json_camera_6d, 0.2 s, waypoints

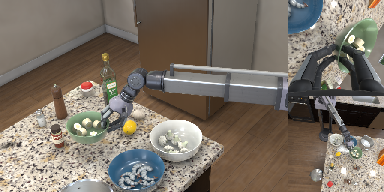R -144 121 1617, -50 75 42, -85 -34 -40, 0, tips 18 -5 145, 18 9 146, -18 7 146, -18 -9 146. Camera 1177, -6 -81 -58
{"arm": {"position": [-0.144, 0.121, 1.617], "rotation": [0.157, 0.562, -0.812, -0.851, -0.340, -0.400], "gripper": 0.000, "thumb": [0.018, -0.005, 0.145], "index": [0.018, 0.009, 0.146], "middle": [-0.018, 0.007, 0.146], "ring": [-0.018, -0.009, 0.146]}}

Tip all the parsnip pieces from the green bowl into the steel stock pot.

{"arm": {"position": [-0.150, 0.131, 1.589], "rotation": [0.188, 0.574, -0.797, -0.812, -0.366, -0.455], "gripper": 0.000, "thumb": [0.018, 0.020, 0.130], "index": [0.018, -0.032, 0.115], "middle": [-0.018, -0.031, 0.116], "ring": [-0.018, 0.031, 0.116]}}
